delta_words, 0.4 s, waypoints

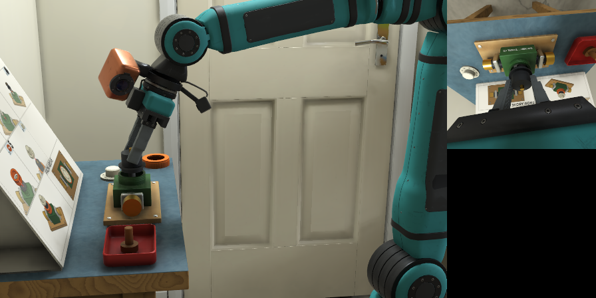R -167 364 1148, -41 90 -12, 28 0 -96, 37. Camera 1344, 0 30 95, 100 0 0

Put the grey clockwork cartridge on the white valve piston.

R down 11 close 10
